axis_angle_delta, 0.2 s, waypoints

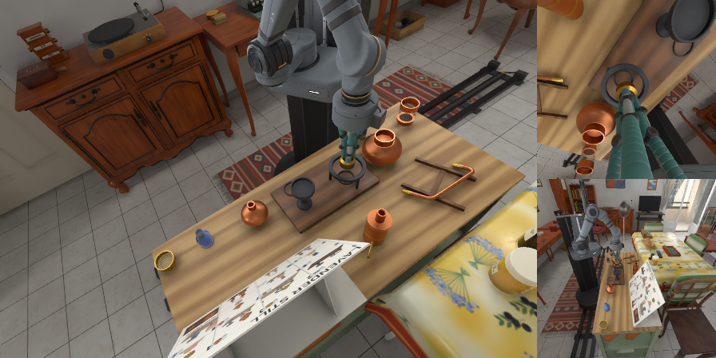R 320 279 125, -1 -1 -100, 77 -64 0, 11. Base. Camera 828 414 722, -46 -41 -79, -49 86 -16

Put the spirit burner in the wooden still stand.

position: 0.1 -0.1 0.0; rotation: -0.53 0.82 0.24 0.1; gripper: 0.0
